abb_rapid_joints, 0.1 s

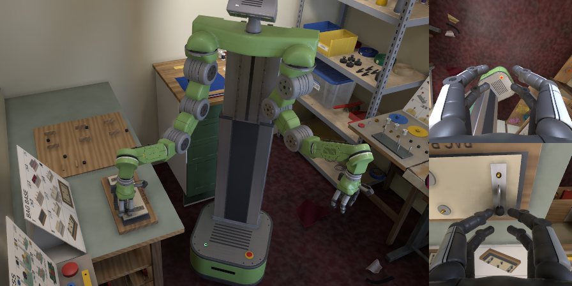R joints 18 15 26 74 125 133 71, 559 -377 888, 11 -14 -98, 77 64 0, 24, tips 18 -20 147, 18 20 147, -18 20 147, -18 -20 147. L joints 48 -28 80 65 111 159 -150, 326 471 945, 0 0 -100, 85 -52 0, 40, tips 18 28 147, 18 -28 146, -18 -28 146, -18 28 146. Torso joints 727. Base. Camera 1499 196 2031, -78 -17 -60, -25 97 4
T_ROB_R: MoveAbsJ [18.0,14.6,25.6,73.8,125.2,133.2,71.0], vmax, fine, tool0;
T_ROB_R: g_MoveTo 24.2;
T_ROB_R: Set_thumb [18.4,-20.0,146.6];
T_ROB_R: Set_index [18.4,20.2,146.8];
T_ROB_R: Set_middle [-18.4,19.8,146.6];
T_ROB_R: Set_ring [-18.4,-20.0,146.5];
T_ROB_L: MoveAbsJ [48.5,-27.5,80.0,64.5,110.5,159.1,-149.7], vmax, fine, tool0;
T_ROB_L: g_MoveTo 39.5;
T_ROB_L: Set_thumb [18.4,27.6,146.9];
T_ROB_L: Set_index [18.4,-27.9,146.1];
T_ROB_L: Set_middle [-18.4,-27.9,146.1];
T_ROB_L: Set_ring [-18.4,27.9,146.1];
Set_torso [727.4];
Set_base [0.0,0.0,0.0];

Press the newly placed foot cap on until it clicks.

T_ROB_R: MoveAbsJ [18.0,14.4,25.5,74.0,125.4,133.0,71.1], vmax, fine, tool0;
T_ROB_R: g_MoveTo 17.9;
T_ROB_R: Set_thumb [18.4,-16.0,146.7];
T_ROB_R: Set_index [18.4,16.2,146.8];
T_ROB_R: Set_middle [-18.4,15.8,146.6];
T_ROB_R: Set_ring [-18.4,-16.0,146.5];
T_ROB_L: g_MoveTo 39.7;
T_ROB_L: Set_index [18.4,-28.2,146.2];
T_ROB_L: Set_middle [-18.4,-28.2,146.2];
T_ROB_L: Set_ring [-18.4,28.3,146.2];
Set_base [0.0,0.1,0.0];
